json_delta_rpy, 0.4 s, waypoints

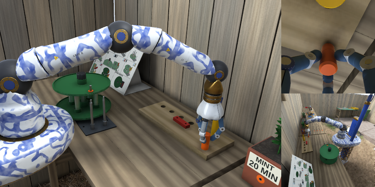R 622 -271 74, 0 0 -100, -13 -99 0, 25, tips 0 -20 147, 17 10 147, -19 11 147. Base. Camera -22 -800 613, 50 75 -42, 84 -55 2

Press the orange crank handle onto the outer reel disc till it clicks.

{"arm": {"position": {"x": -0.2, "y": 0.5, "z": 1.1}, "rotation": {"roll": -0.4, "pitch": 0.3, "yaw": -0.5}, "grip": 0.04, "thumb": {"thumb_x": 0.0, "thumb_y": 18.8, "thumb_z": -9.5}, "index": {"index_x": -23.6, "index_y": -13.2, "index_z": -14.4}, "middle": {"middle_x": 22.7, "middle_y": -13.2, "middle_z": -13.4}}, "base": {"forward": 0.0, "left": -0.2, "turn_left": 0.0}}
